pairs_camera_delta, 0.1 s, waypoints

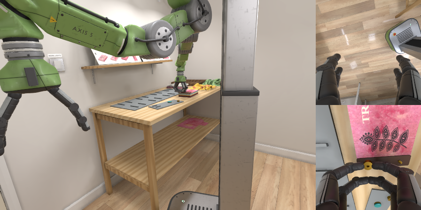R 193 -106 1474, 1 99 17, 77 10 -62, 13, tips 18 -15 130, 18 14 130, -18 6 130, -18 -6 130. L -233 59 354, 7 96 25, 79 -21 57, 126, tips 18 74 147, 18 -74 147, -18 -74 147, -18 74 147. Base. Camera 324, -7 -96 -25

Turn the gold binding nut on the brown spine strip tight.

R: position x=-1 y=+0 z=+2 rotation rx=+0.7 ry=+10.7 rz=+2.8 grip=-13 thumb thumb_x=+0 thumb_y=+13 thumb_z=-7 index index_x=+0 index_y=-20 index_z=-11 middle middle_x=+0 middle_y=-17 middle_z=-13 ring ring_x=+0 ring_y=+17 ring_z=-13 | L: position x=+0 y=+0 z=+0 rotation rx=+0.1 ry=-0.2 rz=+0.1 | base forward=+0 left=+1 turn_left=+0.0
